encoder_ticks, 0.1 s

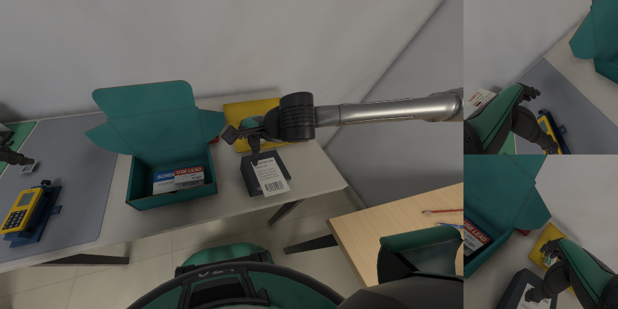R joints 104 60 -104 141 -132 72 -100, 403 -113 119, 0 1 -100, 99 16 0, 86, tips 15 -4 125, 21 97 125, 4 97 126, -13 97 121, -28 98 106. L joints -7 36 48 131 57 -98 -4, 357 441 151, 0 0 -100, -100 0 0, 96, tips 15 12 123, 21 -106 124, 4 -106 125, -13 -107 122, -28 -104 102. Torso joints 233. Base. Head -9 47. Camera 136 -13 474, 57 -11 -81, -16 -99 2
3233,2731,861,3648,548,2870,913,86,15,-4,125,21,97,125,4,97,126,-13,97,121,-28,98,106,1965,2454,2595,3541,2692,938,2003,96,15,12,123,21,-106,124,4,-106,125,-13,-107,122,-28,-104,102,233,0,0,2048,1944,2579

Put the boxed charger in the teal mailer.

3224,2769,855,3561,568,2787,800,86,15,-4,125,21,97,125,4,97,126,-13,98,121,-28,98,106,1965,2455,2594,3540,2692,938,2003,96,15,12,123,21,-106,124,4,-106,125,-13,-107,122,-28,-104,102,233,0,0,2048,1944,2579
